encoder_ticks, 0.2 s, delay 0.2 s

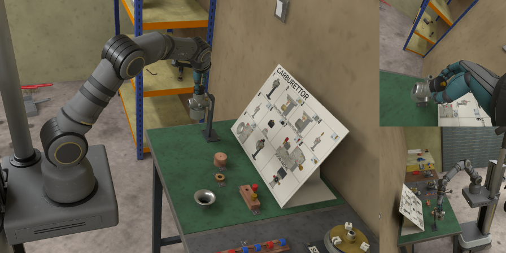R joints -9 33 26 79 6 38 -34, 524 304 217, 0 -1 -100, 55 84 -1, 36, tips 12 14 104, 20 62 105, 5 62 106. Torso joints 579. Base. Camera 88 -865 903, 27 78 -56, 95 -29 6
1950,2429,2341,2950,2112,2479,1663,36,12,14,104,20,62,105,5,62,106,579,0,0,2048

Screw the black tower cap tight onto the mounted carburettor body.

1470,2402,1864,2966,1795,2531,2656,19,14,35,100,19,51,103,5,50,102,578,0,0,2048
